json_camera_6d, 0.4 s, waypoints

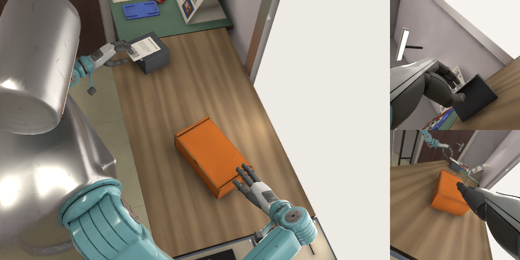R 154 210 1072, -26 40 88, -24 -91 35, 29, tips 55 104 74, 27 143 97, 4 153 102. L -244 -267 1340, 63 -9 77, -50 71 50, 24, tips 15 -28 124, 21 -66 125, 4 -66 125. Base. Camera 1883, 6 -53 -84
{"right": {"position": [0.154, 0.210, 1.072], "rotation": [-0.937, 0.119, -0.328, -0.237, -0.907, 0.348], "gripper": 0.029, "thumb": [0.055, 0.104, 0.074], "index": [0.027, 0.143, 0.097], "middle": [0.004, 0.153, 0.102]}, "left": {"position": [-0.244, -0.267, 1.340], "rotation": [0.591, 0.700, -0.400, -0.502, 0.708, 0.497], "gripper": 0.024, "thumb": [0.015, -0.028, 0.124], "index": [0.021, -0.066, 0.125], "middle": [0.004, -0.066, 0.125]}, "base": [0.000, 0.000, 0.000]}

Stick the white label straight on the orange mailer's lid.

{"right": {"position": [0.154, 0.210, 1.072], "rotation": [-0.937, 0.119, -0.328, -0.237, -0.907, 0.348], "gripper": 0.030, "thumb": [0.055, 0.104, 0.074], "index": [0.027, 0.144, 0.097], "middle": [0.005, 0.154, 0.102]}, "left": {"position": [-0.235, -0.271, 1.343], "rotation": [0.591, 0.701, -0.400, -0.503, 0.708, 0.496], "gripper": 0.024, "thumb": [0.015, -0.027, 0.124], "index": [0.021, -0.066, 0.125], "middle": [0.004, -0.067, 0.126]}, "base": [0.000, 0.000, 0.000]}
